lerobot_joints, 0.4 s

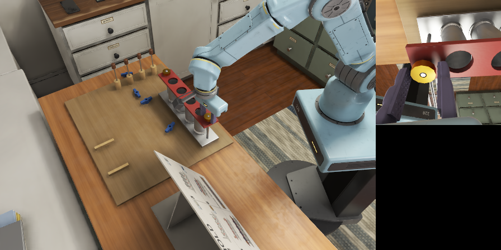R joints -25 36 -27 106 9 51 117, 551 51 999, 0 0 -100, 59 -81 0, 36. Torso joints 580. Camera 640 693 1703, -4 -64 -76, -100 7 -2
{"j1.pos": -25.4, "j2.pos": 35.6, "j3.pos": -27.1, "j4.pos": 106.3, "j5.pos": 9.3, "j6.pos": 50.5, "j7.pos": 116.7, "grip.pos": 50, "t1.pos": 580.2}

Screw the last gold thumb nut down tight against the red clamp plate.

{"j1.pos": -16.0, "j2.pos": 34.3, "j3.pos": -11.8, "j4.pos": 104.6, "j5.pos": -2.6, "j6.pos": 48.8, "j7.pos": 75.2, "grip.pos": 50, "t1.pos": 580.2}
